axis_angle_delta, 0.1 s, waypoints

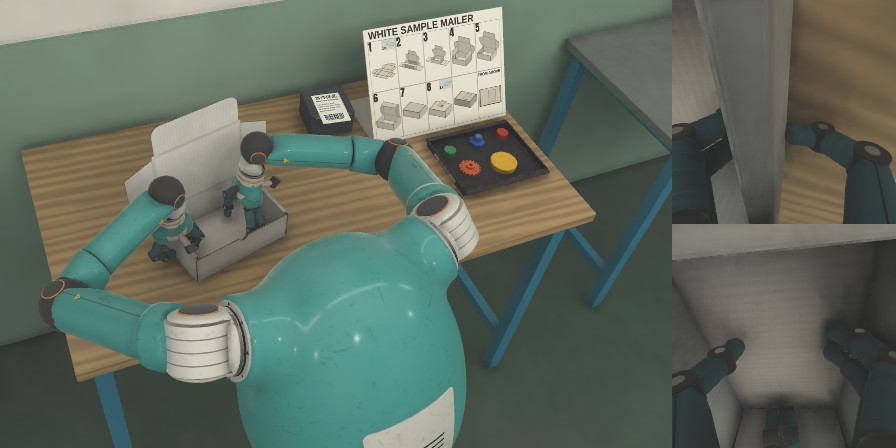R 488 -57 823, 3 18 -98, -100 -6 -4, 75, tips 0 -46 146, 12 46 146, -12 46 147. L 489 101 807, 12 -7 -99, -9 99 -8, 12, tips 0 9 126, 12 -21 131, -12 -20 131. Base. Camera -516 472 2123, 52 -42 -75, -54 -83 10

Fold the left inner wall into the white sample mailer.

right position: 0.0 0.0 -1.0; rotation: 0.27 -0.90 -0.33 1.0; gripper: 7.5; thumb: 0.0 0.0 0.0; index: 0.0 0.0 0.2; middle: 0.0 0.0 0.0
left position: 0.2 -0.1 0.2; rotation: -0.46 -0.88 0.15 0.4; gripper: 0.0; thumb: 0.0 -0.8 -0.4; index: 0.0 0.5 -0.1; middle: 0.0 1.3 -0.7
base: -0.1 0.1 0.0
